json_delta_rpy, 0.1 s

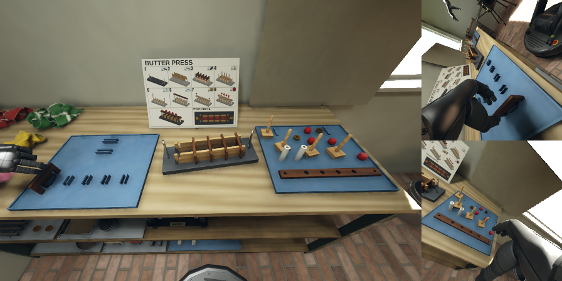R 368 -433 260, 0 0 -100, 100 0 0, 96, tips 15 -12 123, 21 106 124, 4 106 125, -13 107 122, -28 104 102. L 375 602 85, 42 5 -91, -12 99 0, 27, tips 15 -26 125, 23 -68 125, 7 -67 126, -10 -40 66, -21 -39 60. Base. Head 6 37. Camera 152 9 497, 69 8 -72, 10 -99 -1

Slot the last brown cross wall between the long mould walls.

{"left": {"position": {"x": -0.6, "y": -0.4, "z": -5.9}}}
